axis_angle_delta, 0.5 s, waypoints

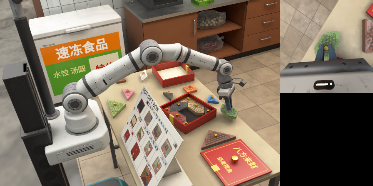R 793 -154 76, 14 -15 -98, -77 -64 -1, 13. Base. Camera 42 -1162 983, 23 81 -55, 94 -33 -9

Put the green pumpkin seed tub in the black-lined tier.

position: -7.5 1.9 6.1; rotation: 0.00 0.00 -1.00 32.2; gripper: 0.0
base: 0.0 0.0 0.0
